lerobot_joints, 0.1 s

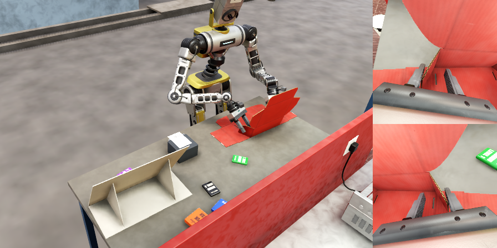R joints 15 33 -43 114 7 -61 42, 470 -119 56, 70 20 -68, 23 -97 -5, 49. L joints 3 22 -24 114 11 -61 19, 474 144 57, 70 -22 -68, -25 -97 5, 49. Torso joints 459. Base. Camera 1434 -1241 1117, -65 48 -59, 57 82 3
{"right_j1.pos": 14.5, "right_j2.pos": 32.7, "right_j3.pos": -43.3, "right_j4.pos": 113.8, "right_j5.pos": 7.2, "right_j6.pos": -60.8, "right_j7.pos": 41.8, "right_grip.pos": 45, "left_j1.pos": 3.2, "left_j2.pos": 22.3, "left_j3.pos": -23.9, "left_j4.pos": 113.8, "left_j5.pos": 10.9, "left_j6.pos": -60.6, "left_j7.pos": 19.0, "left_grip.pos": 44, "t1.pos": 459.4, "forward.pos": 0.0, "left.pos": 0.0, "turn_left.pos": 0.0}

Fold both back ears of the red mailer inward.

{"right_j1.pos": 20.4, "right_j2.pos": 45.5, "right_j3.pos": -45.3, "right_j4.pos": 113.1, "right_j5.pos": 34.1, "right_j6.pos": -49.8, "right_j7.pos": 25.1, "right_grip.pos": 50, "left_j1.pos": 7.5, "left_j2.pos": 35.7, "left_j3.pos": -23.7, "left_j4.pos": 112.0, "left_j5.pos": 39.3, "left_j6.pos": -56.8, "left_j7.pos": 3.8, "left_grip.pos": 49, "t1.pos": 459.4, "forward.pos": 0.0, "left.pos": 0.0, "turn_left.pos": 0.0}
